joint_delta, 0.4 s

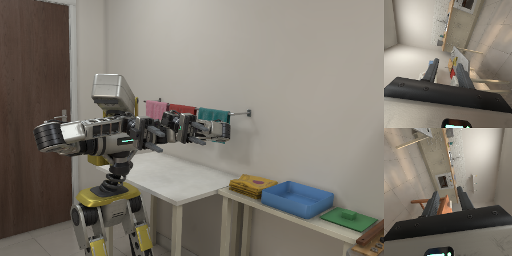R joints 109 40 -83 135 33 -97 -2, 468 -110 419, 98 0 -17, 17 0 98, 44. L joints 96 34 -71 133 27 -104 -10, 467 95 419, 99 0 -17, -17 -1 -99, 44. Torso joints 399. Base. Camera 1354 -793 649, -72 67 -16, 68 73 4

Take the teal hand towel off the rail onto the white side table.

R498500498496498504499500 L498501499496499504499500 B418500500
